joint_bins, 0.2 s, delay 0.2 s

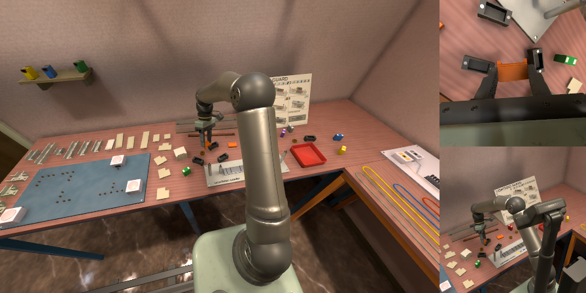R joints 3 37 16 88 0 78 -37, 522 100 82, -38 8 -92, -69 64 34, 47. Torso joints 472. Base. Head -12 49. Camera 9 134 631, 65 -13 -75, -20 -98 0

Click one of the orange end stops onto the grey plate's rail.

150 111 138 153 144 114 91 85 128 128 128 128 128 128
